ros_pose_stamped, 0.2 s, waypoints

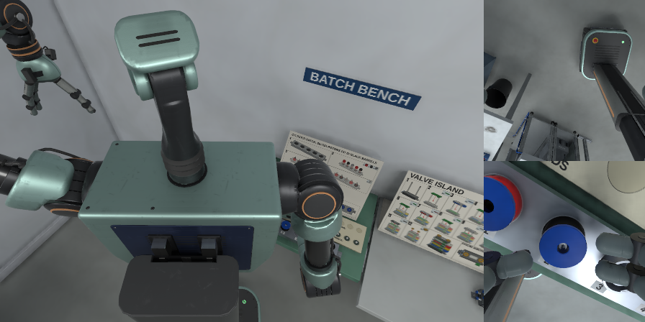R 314 -294 851, 1 2 -100, 11 -99 -2, 46, tips 0 -32 130, 12 31 131, -12 31 130. L 339 392 1446, 0 0 -100, 0 -100 0, 126, tips 0 75 145, 12 -74 147, -12 -74 147. Base. Camera -235 -92 1882, 66 0 -75, 0 -100 1
right_pose: {position: {x: 0.3135, y: -0.2941, z: 0.8506}, orientation: {x: -0.998, y: -0.055, z: -0.008, w: 0.009}}
right_gripper: {position: 0.0460}
right_thumb: {thumb_x: 0.0000, thumb_y: -0.0323, thumb_z: 0.1296}
right_index: {index_x: 0.0115, index_y: 0.0307, index_z: 0.1312}
right_middle: {middle_x: -0.0115, middle_y: 0.0309, middle_z: 0.1305}
left_pose: {position: {x: 0.3385, y: 0.3923, z: 1.4459}, orientation: {x: 1.000, y: 0.000, z: -0.001, w: 0.001}}
left_gripper: {position: 0.1261}
left_thumb: {thumb_x: 0.0000, thumb_y: 0.0752, thumb_z: 0.1454}
left_index: {index_x: 0.0115, index_y: -0.0741, index_z: 0.1465}
left_middle: {middle_x: -0.0115, middle_y: -0.0741, middle_z: 0.1465}
base: {forward: 0.0000, left: 0.0000, turn_left: 0.000}

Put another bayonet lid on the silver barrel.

right_pose: {position: {x: 0.3236, y: -0.3040, z: 0.8606}, orientation: {x: -0.988, y: -0.155, z: -0.006, w: 0.009}}
right_gripper: {position: 0.0458}
right_thumb: {thumb_x: 0.0000, thumb_y: -0.0334, thumb_z: 0.1297}
right_index: {index_x: 0.0115, index_y: 0.0308, index_z: 0.1312}
right_middle: {middle_x: -0.0115, middle_y: 0.0317, middle_z: 0.1312}
left_pose: {position: {x: 0.3390, y: 0.3927, z: 1.4457}, orientation: {x: 1.000, y: 0.000, z: 0.000, w: 0.001}}
base: {forward: 0.0000, left: 0.0001, turn_left: 0.000}
